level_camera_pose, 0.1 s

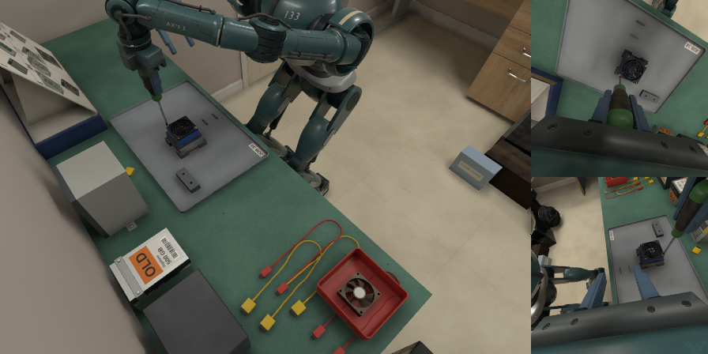R -243 548 845, 46 71 -54, -76 -1 -65, 48. L -296 557 681, 0 100 0, 79 0 -61, 29. Base. Camera 778, -1 82 58, 100 1 0
R439637461546571446424499435048 L426639420500600500579500439029 B500500500

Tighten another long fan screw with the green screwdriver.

L426638420499600500584501445000
